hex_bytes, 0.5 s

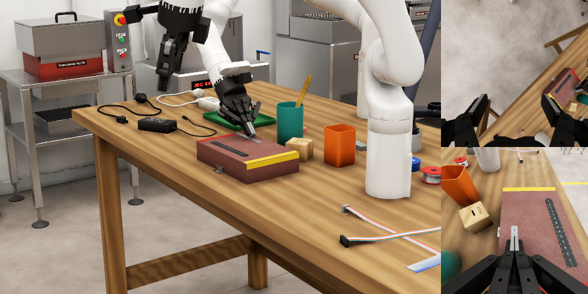R 59 457 1649, 36 68 -63, -87 -1 -50, 0. L -98 230 1205, -21 94 28, 18 -25 95, 85. Camera 533, -1 29 96, 100 3 0

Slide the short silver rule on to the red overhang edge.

720812714800800800FFA800800800800800800000
